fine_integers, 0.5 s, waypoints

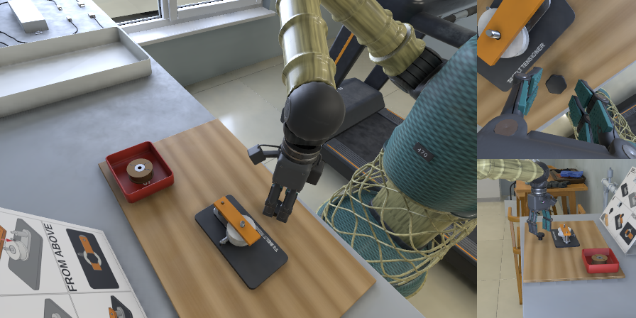R 709 13 913, 1 -1 -100, -73 -68 0, 57. Camera 980 260 1397, -36 -58 -73, -90 43 10
70946,1297,91258,28745,-12588,114,5656

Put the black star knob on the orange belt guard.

70940,1372,89577,28687,-12576,-11,4895
